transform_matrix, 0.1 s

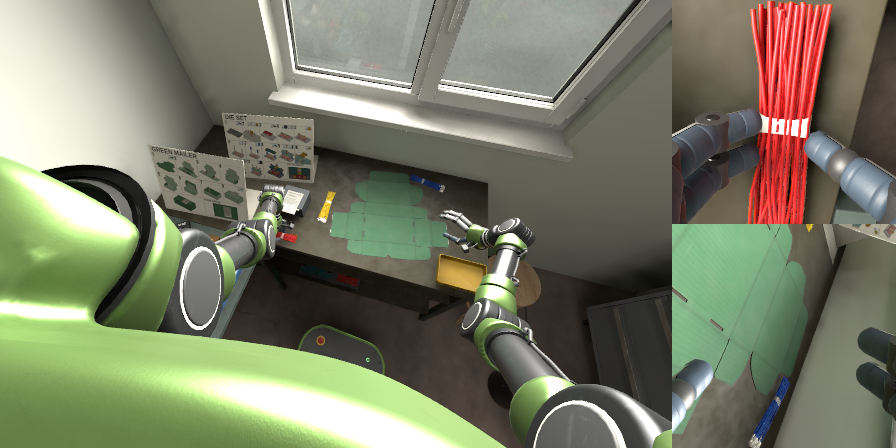R 657 -212 929, 39 79 -47, 21 42 88, 88, tips 0 -53 145, 12 52 147, -12 52 147. L 464 426 768, 6 0 -100, -100 -8 -6, 25, tips 0 21 145, 12 -21 146, -12 -21 146. Base. Head 20 61. Camera 96 23 1756, 45 17 -88, 35 -94 0
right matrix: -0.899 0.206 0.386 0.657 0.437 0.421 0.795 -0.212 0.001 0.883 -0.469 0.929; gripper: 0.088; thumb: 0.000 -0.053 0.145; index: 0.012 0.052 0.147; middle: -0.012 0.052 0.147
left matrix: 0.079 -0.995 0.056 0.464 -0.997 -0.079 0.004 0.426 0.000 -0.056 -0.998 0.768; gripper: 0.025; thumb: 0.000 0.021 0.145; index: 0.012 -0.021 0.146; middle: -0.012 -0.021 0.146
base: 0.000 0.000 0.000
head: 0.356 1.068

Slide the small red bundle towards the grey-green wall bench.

right matrix: -0.899 0.206 0.385 0.657 0.437 0.421 0.795 -0.212 0.002 0.883 -0.469 0.929; thumb: 0.000 -0.053 0.146
left matrix: 0.079 -0.995 0.057 0.463 -0.997 -0.079 0.004 0.426 0.001 -0.057 -0.998 0.768; gripper: 0.010; thumb: 0.000 0.015 0.143; index: 0.012 -0.017 0.145; middle: -0.012 -0.016 0.145
